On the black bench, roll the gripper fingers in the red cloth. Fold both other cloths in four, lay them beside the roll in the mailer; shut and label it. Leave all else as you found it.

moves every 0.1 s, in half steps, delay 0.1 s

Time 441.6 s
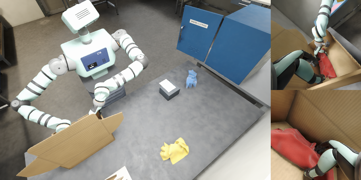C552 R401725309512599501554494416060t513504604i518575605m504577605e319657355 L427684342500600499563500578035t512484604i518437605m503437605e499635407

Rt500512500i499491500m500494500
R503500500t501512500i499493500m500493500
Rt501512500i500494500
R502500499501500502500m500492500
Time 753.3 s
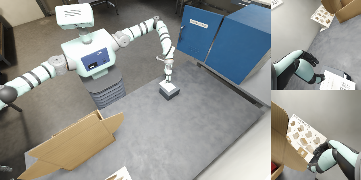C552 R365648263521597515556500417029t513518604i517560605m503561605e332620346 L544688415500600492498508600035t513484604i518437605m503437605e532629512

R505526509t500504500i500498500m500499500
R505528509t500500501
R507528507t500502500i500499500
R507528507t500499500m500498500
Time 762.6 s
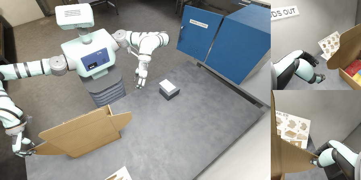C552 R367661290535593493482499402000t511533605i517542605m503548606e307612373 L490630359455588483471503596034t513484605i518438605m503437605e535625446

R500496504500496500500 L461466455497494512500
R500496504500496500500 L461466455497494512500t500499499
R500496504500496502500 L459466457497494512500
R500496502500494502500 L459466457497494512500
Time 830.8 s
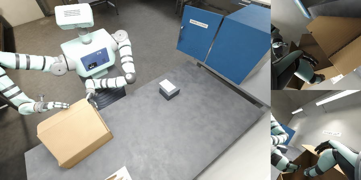C552 R385664351573566520568433471060t513503605i518576605m504575605e315592380 L417688358565515425574511566036t512485604i518436605m503436605e479670409

L493478521516516516500
Rm499500500 L493474525518520518500t500503500i500497500m500497500
L497474526518518518500
L505478529518510522500t501503500i500497500m500497500
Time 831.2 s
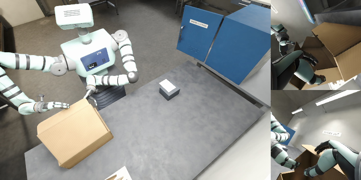C552 R385664351573566520568433471059t513503605i518576605m504575605e315592380 L415684362552531420581513558043t512488604i518433605m503433605e486667409

L512484532515502526500m500498500
L520488533515496528500t500503500i500497500m500497500
L526492533515492528500
L529494530515490528500t500504500i500497500m500497500
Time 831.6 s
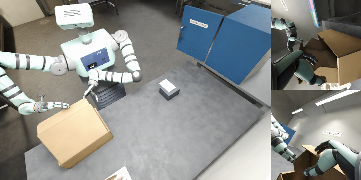C552 R385664351573566520568433471060t513503605i518576605m504575605e315592380 L418682369543550425578522559048t513491604i518430605m503430605e492673414

L531496524515490528500t500502500e525528527
L532498516515490528500t500504500i500497500m500497500e529518526
L531498508515490528500
L528498501515490528500t500504500i499497500m500497500
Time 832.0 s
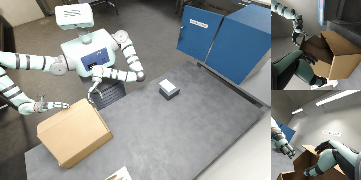C552 R385664351573566520568433471060t513503605i518576605m504576605e315592380 L425682373535567435568530567055t513494605i518427605m503427605e498678420

L527498497515492530500
L525498493515492530500t500503500i500497500m500497500
L527500489515490528500i500497500m500497500
L530500487515490528500t500503500i500497500m500497500
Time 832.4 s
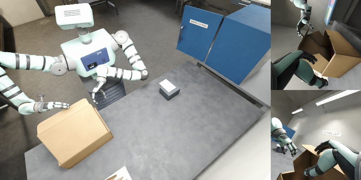C552 R385664351573566520568433471060t513503605i518576605m504576605e315592380 L430683372522581446555536575061t513498605i518424605m503424605e503680426

L530500487515492528500i500497500m500497500
L530500485515492528500t500503500i500497500m500497500
L530502483515490530500t500503500i500497500m500497500e526498521
L530502485515490530500t500503500i500497500m500497500
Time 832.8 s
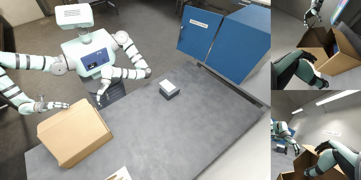C552 R385664351573566520568433471060t513503605i518576605m503576605e315592380 L436684369508589455544537582067t512500605i518421606m503421605e507681430

Rm499500500 L530502485515492528500t500503500m500497500
L530502483515492528500i500498500
L528502483515490530500t500503500i500498500m500497500
L526502483515490530500i500498500
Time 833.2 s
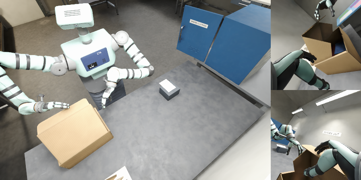C552 R385664351573566520568433471060t513503605i518576605m503576605e315592380 L442685365488594468528534590074t512504604i518417605m503417605e513681436

L524504481515492528500t500503500i500498500m500497500
L525506475515492528500
Rm500500499 L526508469515490528500i500499500
L525510461515490528500
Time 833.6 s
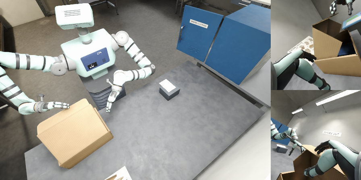C552 R385664351573566520568433471060t513503605i518576605m503576605e315592380 L447687360469592478514528595080t512507604i518415605m503414605e515682438

Rm501500500 L524514450515492530500
L521516444515492530500
L517516442515490528500
L515516441513490528500
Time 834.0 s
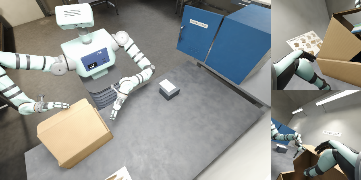C552 R385664351573566520568433471060t513503605i518576605m504576605e315592380 L451690348450585486503518598080t512507604i518414605m503414605e512682435

Rm500499500 L515516443513490528500
L512518447515490528500
L508520451513490528500
L500520462509492523500
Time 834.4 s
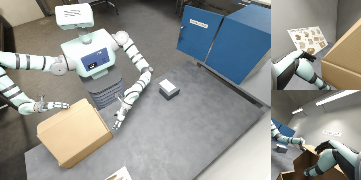C552 R385664351573566520568433471060t513503605i518576605m504576605e316592381 L454695335433574491493506600080t512507604i518414605m503414605e507681429

L493518473508494515500
Rm499499500 L488518484
L481518494500498502500
L478518499
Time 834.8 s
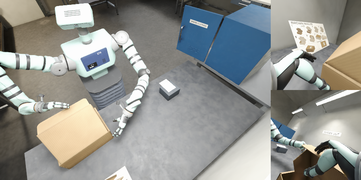C552 R385664351573566520568433471060t513503605i518576605m504576605e316592381 L452699330426567493490499599080t512507604i518414605m503414605e503682426

L473518503
L473518507
L475516507
L481510506
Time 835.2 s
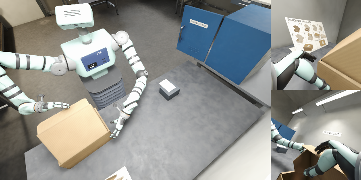C552 R385664351573566520568433471060t513503605i518576605m503576605e316592381 L446704330426567492489500599080t512507604i518414605m503414605e498685426

L489506505
L496502504
Rm500499501
hold
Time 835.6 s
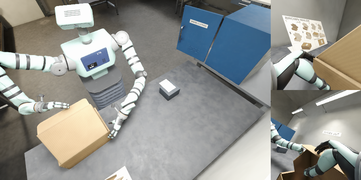C552 R385664351573566520568433471060t513503605i518576605m503576605e315592381 L444706330426567492489500599080t512507604i518414605m503414605e497686426

hold
Rm500499500
hold
L500498502
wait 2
Rm501499499
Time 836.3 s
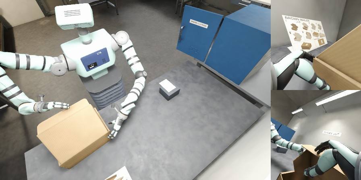C552 R385664351573566520568433471059t513503605i518576605m504575605e316592381 L444706330426567492489500599080t512507604i518414605m503414605e497686426

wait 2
R504490500m500501500
R507482495 L499496506
R509482491 L499496508
R509486491m499500500 L497498508
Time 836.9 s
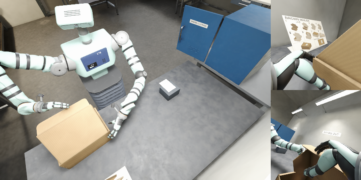C552 R387662349573566520569433471060t513503605i518576605m504576605e316591381 L443706330426567492489500599080t512507604i518414605m503414605e498686427

R507490495
R504496498
R500506502 L500496504
R497514508
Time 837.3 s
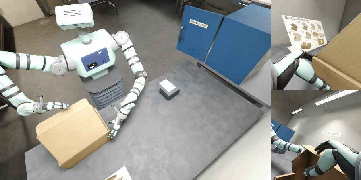C552 R387661348573566520568433471060t513503605i518576605m503576605e316591381 L443706331426567492489500599080t512507604i518414605m503414605e497686427

R497518512
R497518512
R495520509m500498500
R495526509
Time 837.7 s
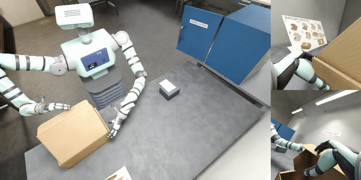C552 R386666350573565520568433471060t513503605i518576605m503577605e314595379 L443706331426567492489500599080t512507604i518414605m503414605e498686427

R497528510m500497501
R497526508
R497526506
R499526506m500497500
